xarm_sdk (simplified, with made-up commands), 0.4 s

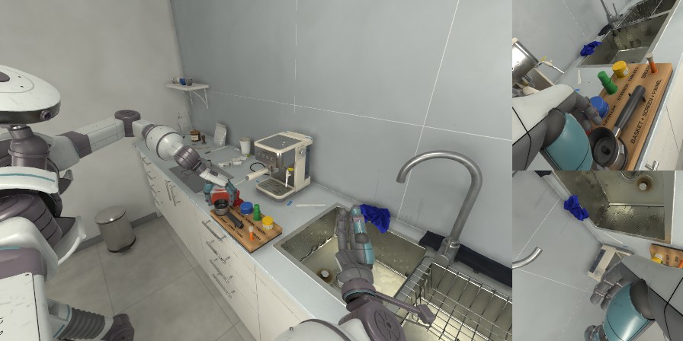R 682 -590 325, 52 48 70, 47 53 -71, 36, tips 21 30 153, 34 86 155, 9 86 155. L 630 3 94, 0 0 -100, -82 57 0, 75, tips 21 -10 153, 34 -105 155, 9 -106 154. Base. Camera 217 -811 696, 55 71 -45, 77 -63 -5
right.set_servo_cartesian([681.9, -590.0, 324.6, -45.2, 2.7, -44.3])
right.set_gripper_position(257)
right.move_thumb(21.4, 29.7, 153.3)
right.move_index(33.7, 85.7, 154.7)
right.move_middle(8.9, 86.4, 154.8)
left.set_servo_cartesian([630.2, 3.4, 94.0, -179.8, 0.2, -125.1])
left.set_gripper_position(538)
left.move_thumb(21.4, -10.0, 153.3)
left.move_index(33.8, -105.4, 154.5)
left.move_middle(9.0, -105.8, 154.4)
base.move(0.0, 0.0, 0.0)

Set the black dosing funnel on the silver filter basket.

right.set_servo_cartesian([682.0, -589.8, 324.8, -45.2, 2.7, -44.3])
right.move_thumb(21.3, 29.6, 153.3)
right.move_middle(9.0, 86.3, 154.7)
left.set_servo_cartesian([629.8, 3.2, 115.4, -179.8, 0.2, -125.1])
left.set_gripper_position(541)
left.move_thumb(21.5, -10.0, 153.3)
left.move_index(33.7, -105.7, 154.5)
left.move_middle(8.9, -106.1, 154.5)
base.move(0.0, 0.1, 0.0)
